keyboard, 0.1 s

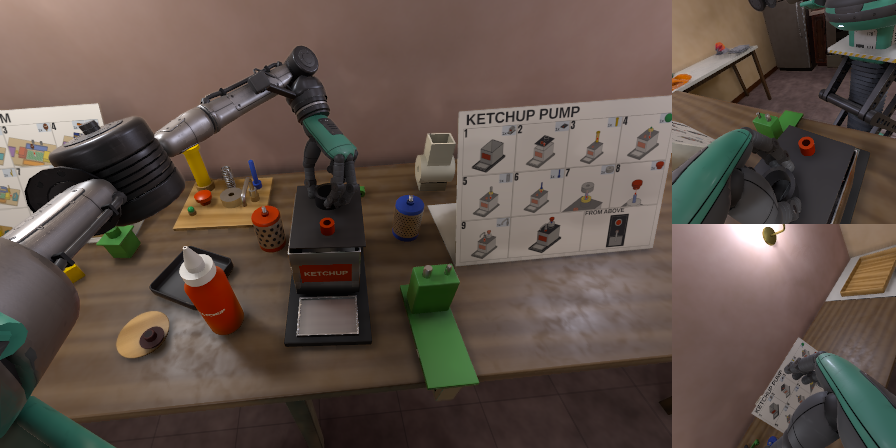R 386 -66 163, -59 37 72, 81 26 53, 96, tips 15 -12 123, 21 106 124, 4 106 125, -13 107 122, -28 104 102. L -37 350 426, -19 92 -33, -80 5 60, 32, tips 14 -23 123, 24 -66 125, 6 -74 125, -10 -43 56, -22 -42 51. Base. Head 22 39. Camera 518, -3 70 71, 100 4 0

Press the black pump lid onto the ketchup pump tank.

L> f1 x15
